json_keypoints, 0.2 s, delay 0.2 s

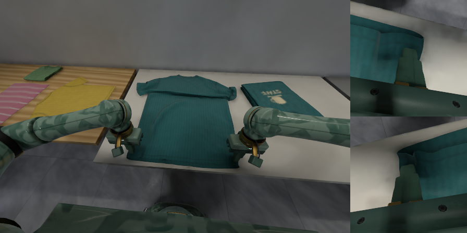R 346 -223 19, -15 -1 -99, -1 100 -1, 0. L 343 202 20, -14 1 -99, -1 100 1, 0. Base. Camera 166 6 488, 62 5 -78, 8 -100 0
{"right": {"points": [364.2, -221.7, 137.9, 345.8, -232.8, 19.4, 345.6, -212.8, 19.2]}, "left": {"points": [359.1, 201.2, 139.0, 342.5, 212.1, 20.3, 342.7, 192.1, 20.1]}, "base": [0.0, 0.0, 0.000]}

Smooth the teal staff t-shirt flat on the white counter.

{"right": {"points": [365.1, -220.3, 132.6, 347.0, -231.2, 14.0, 346.7, -211.2, 13.9]}, "left": {"points": [358.4, 200.6, 134.2, 342.1, 211.3, 15.4, 342.3, 191.3, 15.2]}, "base": [-0.2, 0.2, 0.000]}
